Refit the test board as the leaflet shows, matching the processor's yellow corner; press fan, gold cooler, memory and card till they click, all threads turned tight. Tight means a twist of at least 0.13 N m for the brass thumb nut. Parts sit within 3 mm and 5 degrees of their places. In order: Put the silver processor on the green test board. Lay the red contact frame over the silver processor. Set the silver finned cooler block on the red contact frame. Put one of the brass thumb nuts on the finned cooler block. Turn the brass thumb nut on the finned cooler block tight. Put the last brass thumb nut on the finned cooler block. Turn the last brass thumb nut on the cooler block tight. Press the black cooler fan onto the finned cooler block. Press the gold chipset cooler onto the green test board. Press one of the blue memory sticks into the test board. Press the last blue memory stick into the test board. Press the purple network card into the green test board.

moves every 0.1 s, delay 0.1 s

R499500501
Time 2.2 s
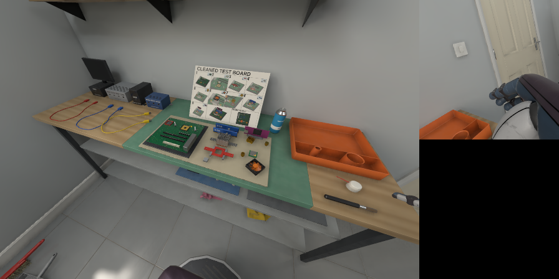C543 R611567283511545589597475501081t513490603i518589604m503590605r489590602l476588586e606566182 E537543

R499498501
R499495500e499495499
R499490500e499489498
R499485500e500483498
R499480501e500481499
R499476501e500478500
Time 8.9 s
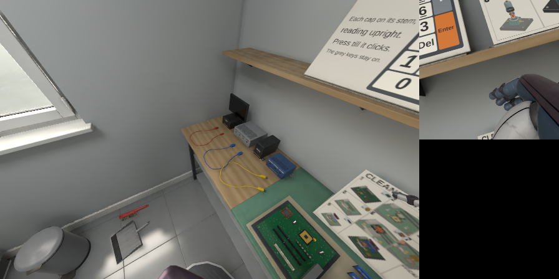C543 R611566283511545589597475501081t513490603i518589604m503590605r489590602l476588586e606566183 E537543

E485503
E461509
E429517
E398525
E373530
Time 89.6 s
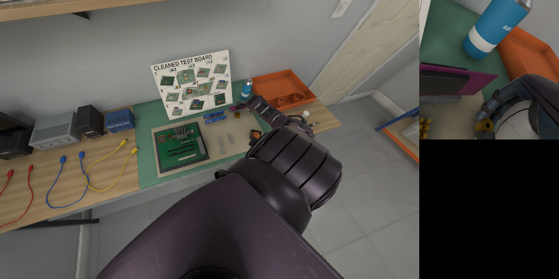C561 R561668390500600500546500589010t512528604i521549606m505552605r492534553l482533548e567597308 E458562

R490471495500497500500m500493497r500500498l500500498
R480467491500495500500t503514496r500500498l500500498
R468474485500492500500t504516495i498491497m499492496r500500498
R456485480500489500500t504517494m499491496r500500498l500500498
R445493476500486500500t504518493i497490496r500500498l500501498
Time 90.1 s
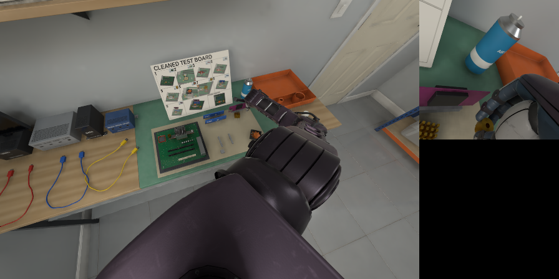C561 R552655386500600500538500592009t512528605i521549606m505552605r492533550l482533545e574592306 E458562

R438497474499484500500r500501498e494507499
R436498472499483500500
R437497473500483500500
R437497473500483501500
R436497472499483501500
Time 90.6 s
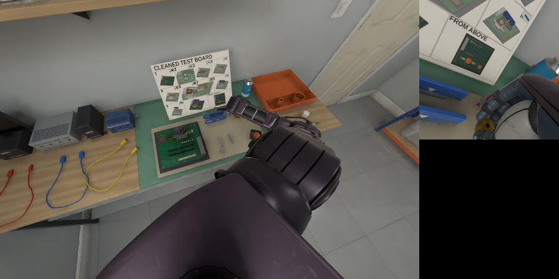C561 R521654372501600500511499599009t513528604i520549606m505551605r492534548l482534543e569598305 E458562

R436498471499483500500r499501499l500501499
R436498472500483500500
R439497474500484501500e470514504
R444498476500485501500e471511504
R453502479500488500500e474510502
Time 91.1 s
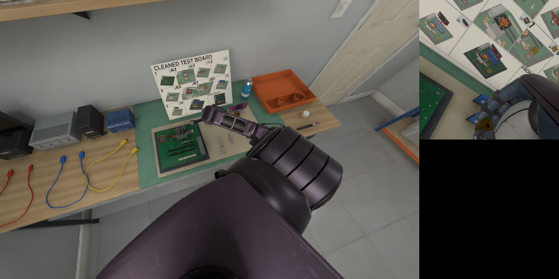C561 R490652359500600500482500598009t513528604i520549606m505551605r491535547l482535543e554606307 E458562

R465506484500491500500
R477508489499494501500
R487507494499496501500t502517494r500501500
hold
hold
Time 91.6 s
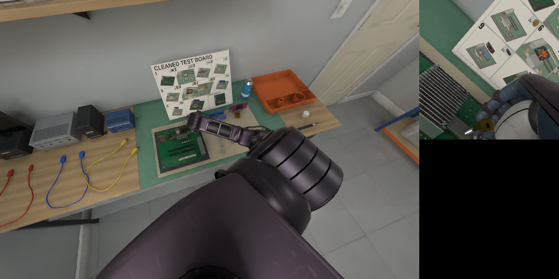C561 R476656353500600500470501595009t512528604i520549606m505551605r491535547l482535542e547610306 E458562

hold
hold
hold
R500500499
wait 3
Re503495506
Re506486517
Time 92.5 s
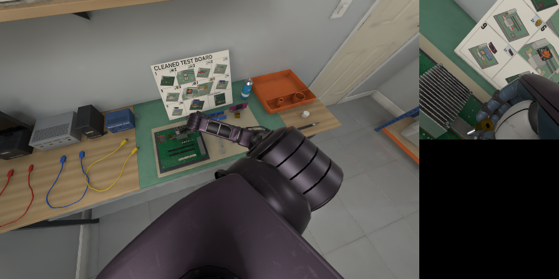C561 R476656353500600499470500595009t512528604i520549606m505551605r491536547l482535542e548609307 E458562

Re507478526
Re505475528
Re503475526
Re501475524
R500499499500500500500e499475523
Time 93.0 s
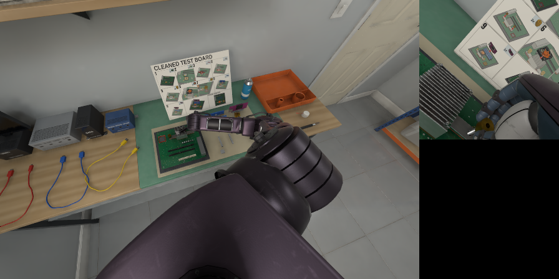C561 R476656353500600500470500595009t512528604i520549606m505551605r491536547l482535542e549597319 E458562

Re497476521
Re495477520
Re494477518
Re494480515
Ri498491497
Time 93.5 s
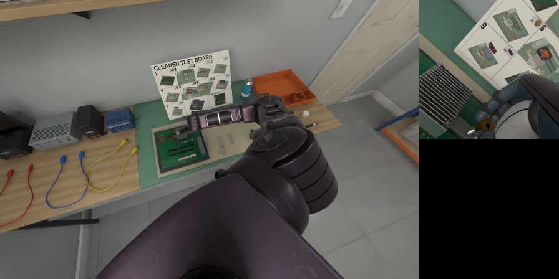C561 R476656353500600500470500595009t512528604i520549606m505551605r491536547l482535542e547586329 E458562

hold
R500500499
hold
hold
R499499499500500501500
R499500499500500503500
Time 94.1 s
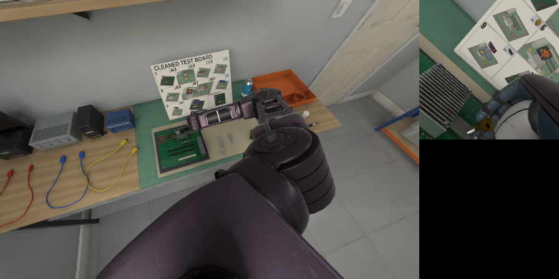C561 R476656353500600500470500595009t512528604i520549606m505551605r491536547l482535542e547585329 E458562

R499500500500500504500
R499501500500500503500
R499501499500500502500
R499501499
hold
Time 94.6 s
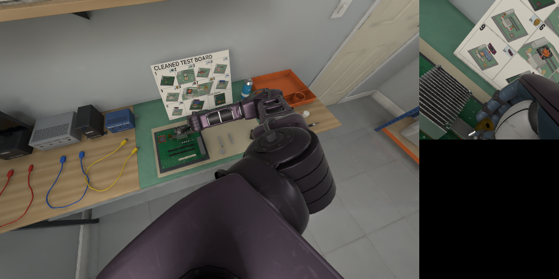C561 R476656353495600499470499595009t512528604i520549606m505551605r491536547l482535542e548586329 E458562

R500501499
R500503499
R500504499
hold
hold
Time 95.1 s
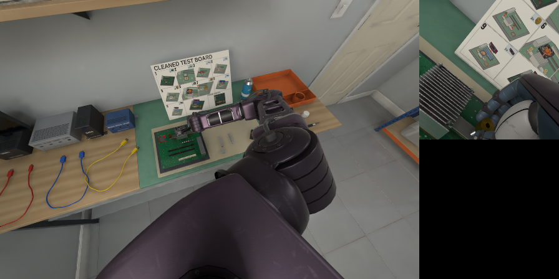C561 R476658353495600500469499595009t512528604i520549606m505551605r491536547l482535542e548586329 E458562

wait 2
R499500499
R499504499
R499508499
R500506499
hold
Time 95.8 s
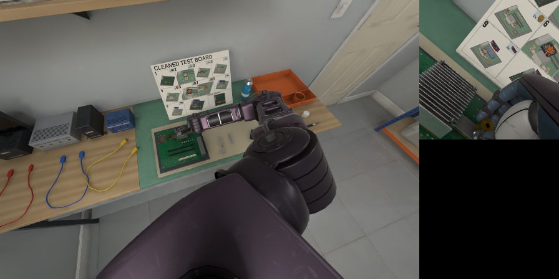C561 R476659353495600499469499595009t512528604i520549606m505551605r491536547l482535542e547587328 E458562

R500500499
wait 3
Rt502512496i499493498m500494497
Rt500504499i500498499m500498499
Rt500499500i500501500m500501500
Rt500497500i499503500m500503500
Rt500496500i500504500m500504500
Ri500504500
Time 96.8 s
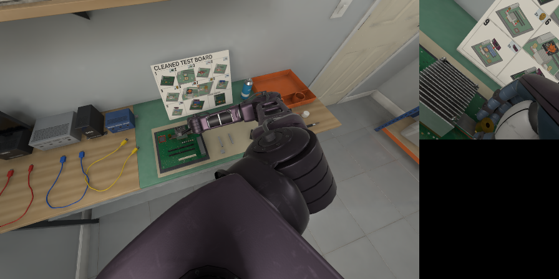C561 R476660353495600500469499595016t512525604i520552606m505555605r491536547l482535542e547587328 E458562

Ri500504500m500501500
Rr500499504l500499501
R498499499500500499500t501499500r500499503l500498504
R491498497500500497500i500500499r500499506l500499503
R487497495501500495500r500499504l501499505
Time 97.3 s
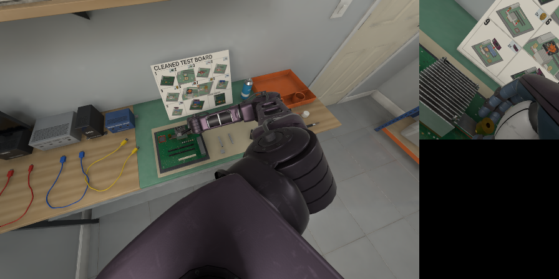C561 R475660353496600499470499595020t512523604i520556606m505556605r491535551l482533545e546588328 E458562

R492498489r500499504
R501499487500501498500r500500502l501500503
R510500492
R517500499m500497500r500500501l500500501
R523500503m500493499e517490501
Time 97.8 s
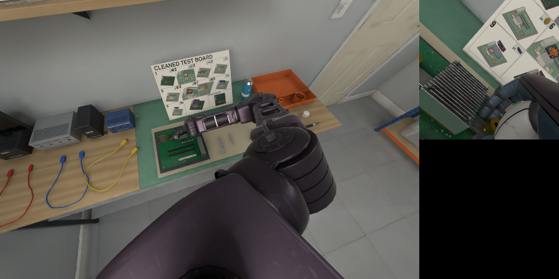C561 R476659350500600500470500595024t513523604i520556605m506564607r491534555l482533549e546588328 E458562

R522501506m499490498e516489502
R511501515m500490497e505492503
R497501521500500500500i497491499m500498499
R485499514m500501500
R480499502i500499500
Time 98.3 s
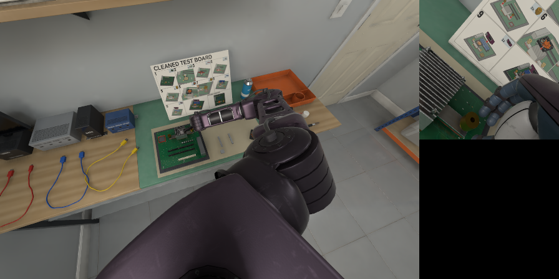C561 R479660357500600500470500595019t513523604i520555605m505553604r491534556l482533550e547586329 E458562

R480499495m500502501
R481499491t505503500
R490499482t509507500i500501500
R502499477t508509499
R513500484t502503500
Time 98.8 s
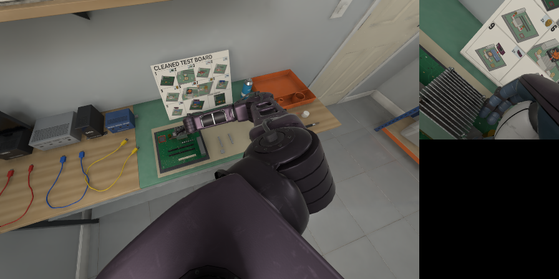C561 R473660351500600500470500595020t514523604i520555605m505556605r491534556l482533550e544589328 E458562

R518500496t499500500
R523501503m499495498
R522501507m498490497
R511501515m499490497
R497500521i498491499m500497500e492495506
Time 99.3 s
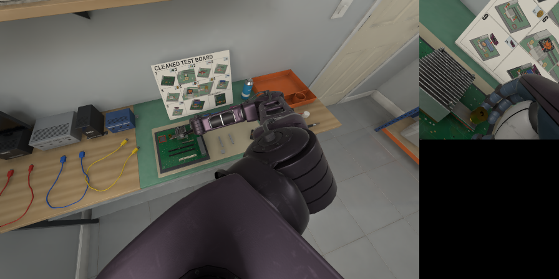C561 R481660353500600500470500595020t513524604i520558606m505554604r491534556l482533550e549586328 E458562

R485499514m500501501
R480499502i500499500
R480499495i500501500
R481499490t506501500
R489499481t511504500
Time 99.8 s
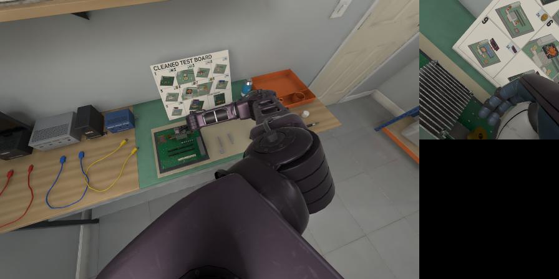C561 R474660356500600500470500595025t503518604i520555605m505555605r491534556l482533550e543587329 E458562

R500499476t512508500
R512500484t503503500
R519500496t499500500
R523501503
R523501507m499490497
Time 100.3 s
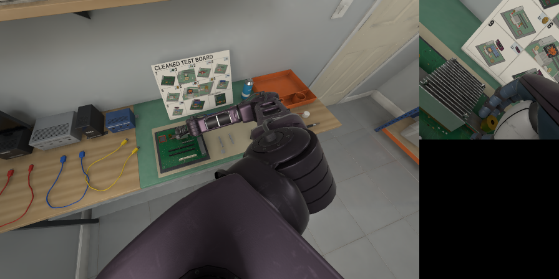C562 R478659351499600500469499595025t513523604i521559606m505562607r491534556l482533550e548587328 E458562

R512501515m500490497
R497501521i498491499m500497499
R484499514i499496499m500501500
R480499502i500499500m500502501e484502503
R480499495i500501500
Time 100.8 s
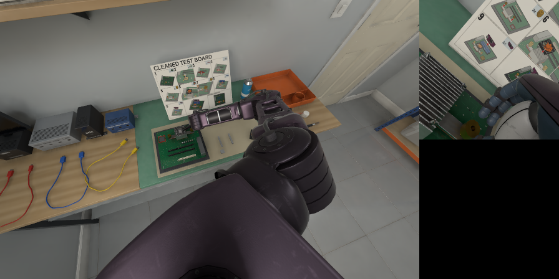C561 R476660357500600500470500595021t508521604i519554605m505555605r491534556l482533550e545587329 E458562

R481499491
R490499482t510506500
R501499476t509509500
R513500483t502503500
R518500496t499500500
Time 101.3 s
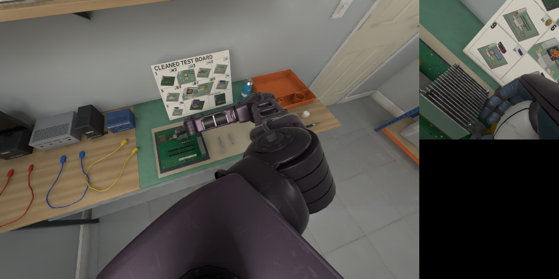C561 R474659350499600500470500595021t515524605i520555605m506560607r491534556l482533550e545588328 E458562

R523501503
R523501507m498490497
R512501515m499490497
R497501521i498491499m500497499
R484499515m500501500
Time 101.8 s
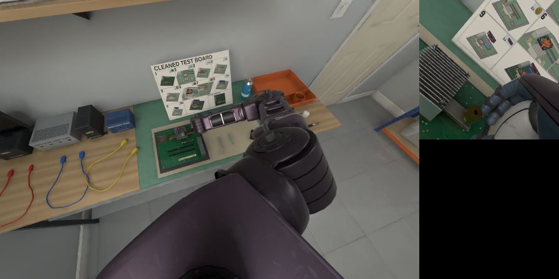C561 R480660355500600500470500595020t513523605i520557605m505554605r491534556l482533550e549586328 E458562

R480499502i500499500m500502501e484503504
R480499495i500501500
R481499490
R489498482t509506500
R501499477t509509499
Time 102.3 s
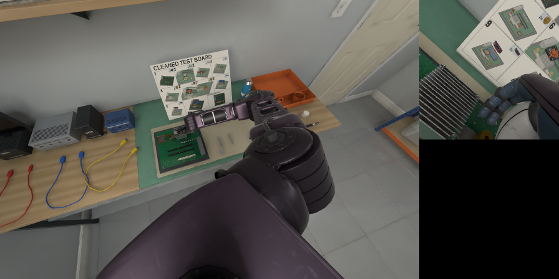C561 R472659354500600500470500595022t512521605i520555605m505555605r491534556l482533550e542588329 E458562

R513500484t502503500
R519500496t499500500
R523501503
R522501506m498491497
R511501515m499491497
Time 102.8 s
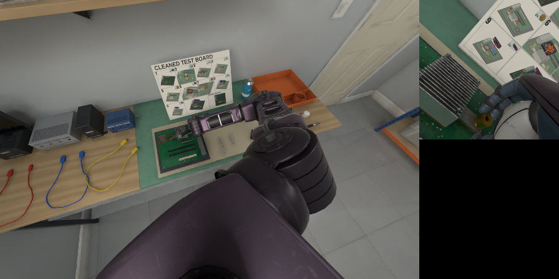C562 R480659352499600500470500595024t513523605i521562606m505557606r491534556l482533550e550586328 E458562

R497501521i498492499m500497499
R485499514m500501500
R481499502i500499500m500502501e484502503
R480499495
R481499490t506502500
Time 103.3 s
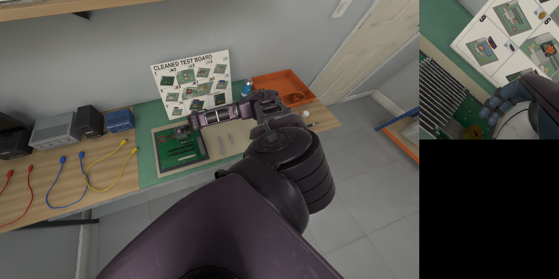C561 R476660357500600500470500595022t505521604i519555605m505555605r491534556l482533550e545586329 E458562

R489499481t511505500
R500499476t511508500
R512500484t503503500
R519500496t499500500
R523501503m500495499
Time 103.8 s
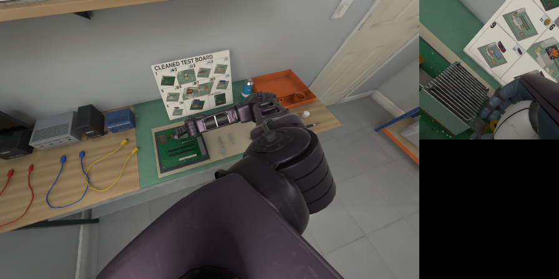C561 R476659350499600500470499595023t514524605i520555605m506564607r491534556l482533550e546588328 E458562

R523501507m499490498
R512501516m499490497
R499501521i498492498m500497499
R493499516m500501500
R495499506i500499500
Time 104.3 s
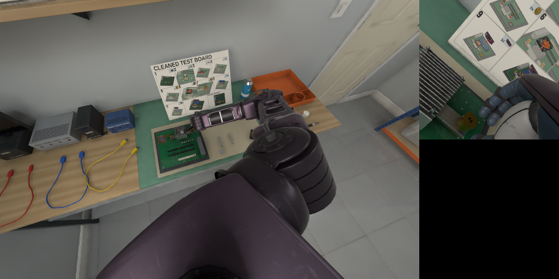C561 R479660357500600500470500595019t513523604i520555605m505554605r491534556l482533550e547586329 E458562

Ri500501500
hold
Ri500501500
R495500498
R488500496e490501502
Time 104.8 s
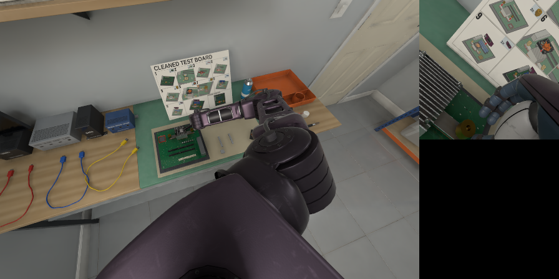C561 R478660358500600500470500595020t513523604i520556605m505555605r491534556l482533550e547586329 E458562

R482499494
R479499493
R484499486t508502500
R494499476t512507500
R508500479
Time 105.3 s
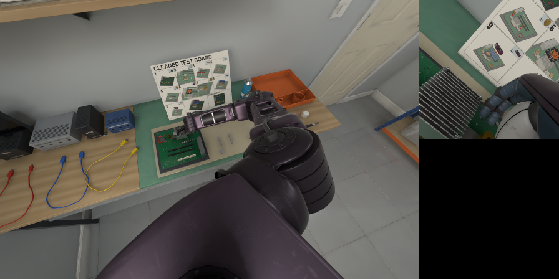C561 R472660352500600500470500595021t513522604i520556605m505555605r491534556l482533550e543588329 E458562

R516500491t501502500
R521501501t498500500
R525501505m498493498
R517501511m498489497
R504501520i498492499
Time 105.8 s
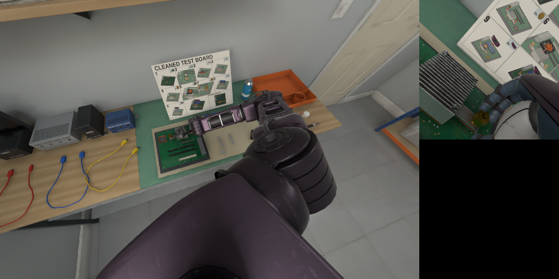C562 R480659351499600500470500595024t513524604i522563606m505557605r491534556l482533550e549587328 E458562

R490500519i499492499m500499500
R482499507i500498500m501502501
R479499497e484503503
R479499493i500501500
R484499490t509502500i500501500
